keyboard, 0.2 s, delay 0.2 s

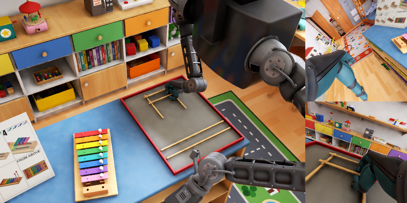R 93 1165 1204, -35 94 1, -44 -17 88, 4, tips 18 33 107, 19 60 108, 6 43 74, -10 40 67. L 75 932 444, 0 100 0, 86 0 50, 96, tips 15 12 123, 21 -106 124, 4 -106 125, -13 -107 122. Camera 1171, 1 71 71, 100 -1 0

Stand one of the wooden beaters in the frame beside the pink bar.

R> x2 thumb 0 -4 0 index 0 -3 -1
